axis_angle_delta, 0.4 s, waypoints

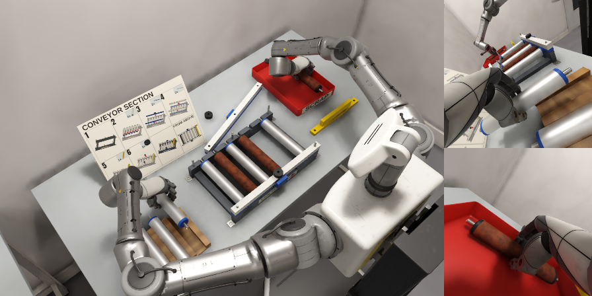R 726 -470 30, -1 -34 -94, -2 -94 34, 33, tips 14 25 134, 24 74 135, 6 74 134, -11 75 131. L 543 386 90, -4 -12 -99, -3 99 -12, 33, tips 14 -25 134, 26 -73 135, 7 -74 135, -12 -74 131. Base. Camera -102 595 1303, 47 -34 -82, -62 -79 -3

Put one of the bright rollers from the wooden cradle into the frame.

right position: 0.0 0.0 0.1; gripper: 1.8; thumb: 0.5 4.2 -1.8; index: -0.1 -2.3 -0.8; middle: 0.0 -1.3 -0.5; ring: 0.0 -0.7 -0.2
left position: -0.2 -4.6 4.3; rotation: -0.26 -0.97 -0.02 1.0; gripper: 1.8; thumb: 0.4 -4.2 -1.7; index: -0.3 2.5 -0.9; middle: -0.1 1.4 -0.5; ring: 0.0 0.7 -0.2
base: 0.0 0.0 0.0
